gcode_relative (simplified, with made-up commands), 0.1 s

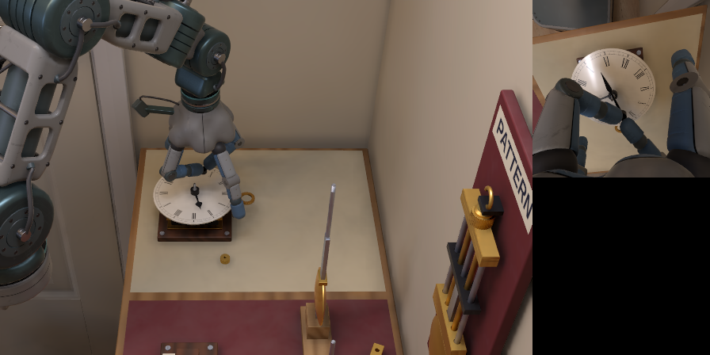R 396 315 823, 0 0 -100, 64 77 0, 4, tips 0 -11 127, 101 0 155, 0 11 127, -98 0 155. Camera 685 -618 1768, -14 70 -70, 97 22 3

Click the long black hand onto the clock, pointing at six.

G91 G1 X-3.1 Y-3.2 Z-2.8 A0.1 B0.1 C-4.1 S0.0
M100 (index) 0.3 0.0 -1.1
